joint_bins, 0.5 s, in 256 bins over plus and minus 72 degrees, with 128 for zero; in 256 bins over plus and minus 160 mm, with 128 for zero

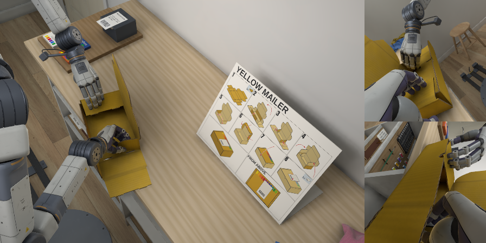R joints -22 21 -32 114 -3 -31 -42, 355 -80 883, 60 -18 -78, 32 95 3, 0, tips 14 35 123, 21 47 125, 4 46 125, -13 45 120, -27 48 109. L joints 86 43 -146 103 7 20 40, 353 148 926, -3 -19 -98, 13 97 -19, 62, tips 17 -21 124, 22 -97 125, 4 -99 125, -13 -98 122, -28 -96 107. Torso joints 899. Base. Camera 72 -798 1907, 38 51 -77, 80 -60 0

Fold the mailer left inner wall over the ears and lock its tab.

129 128 128 126 129 128 128 0 128 128 128 128 128 128 128 128 128 128 128 128 128 128 128 130 120 128 120 118 135 139 162 128 128 128 128 128 128 128 128 128 128 128 128 128 128 128 127 128 128 128
